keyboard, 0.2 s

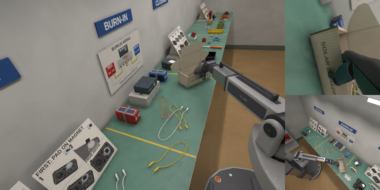R 389 715 1163, 39 83 40, -71 0 70, 0, tips 16 44 121, 20 58 122, 4 53 123, -12 50 118, -27 54 107. Base. Camera 785, -9 58 81, 99 15 0

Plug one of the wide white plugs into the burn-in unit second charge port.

> d1 w4 e7 thumb -2 -1 1 middle 0 -1 -1
